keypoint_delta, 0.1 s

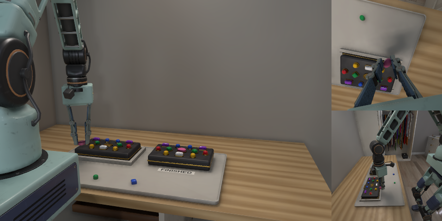R -288 319 973, 1 100 0, -98 1 -21, 24. Base. Camera 417, 0 23 97, 100 0 0

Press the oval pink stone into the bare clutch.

R513479512474500502527500499 B500500500
